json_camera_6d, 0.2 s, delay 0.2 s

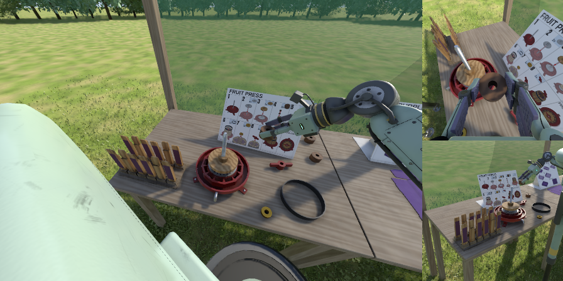R 204 -36 496, -53 19 82, 65 -53 55, 47. Base. Camera 1352, 0 -72 -69
{"arm": {"position": [0.204, -0.036, 0.496], "rotation": [-0.540, -0.827, -0.156, 0.650, -0.527, 0.547], "gripper": 0.047}, "base": [0.000, 0.000, 0.000]}

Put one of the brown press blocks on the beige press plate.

{"arm": {"position": [0.105, -0.064, 0.469], "rotation": [-0.566, -0.802, -0.189, 0.598, -0.558, 0.575], "gripper": 0.044}, "base": [0.000, 0.000, 0.000]}
